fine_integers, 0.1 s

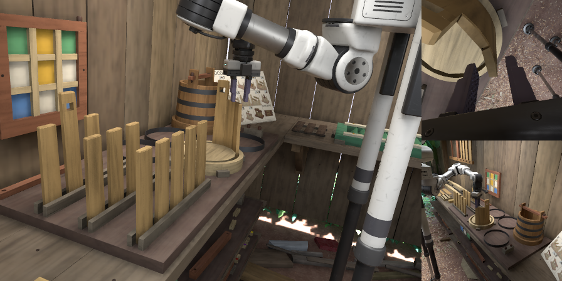R 525 -206 248, -3 -2 -100, -82 -57 4, 33. Base. Camera 277 889 430, 28 -92 -29, -94 -32 10
52550,-20592,24752,27524,-14410,-299,3307,0,0,0

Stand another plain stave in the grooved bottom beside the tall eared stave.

53392,-18342,26552,27141,-15128,-313,3307,-9,0,-1
